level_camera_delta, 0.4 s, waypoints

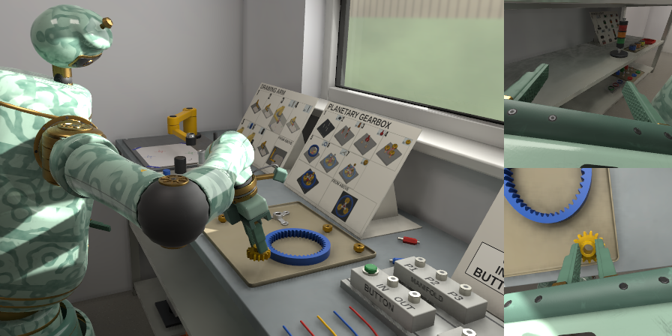R 18 446 888, 28 95 14, 46 0 -89, 22. L -479 668 1342, 95 7 -32, -32 25 -91, 110. Base. Camera 1276, 0 30 95, 100 -1 0

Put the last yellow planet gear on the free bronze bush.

R490454530500500500479 L500500500 B500500500
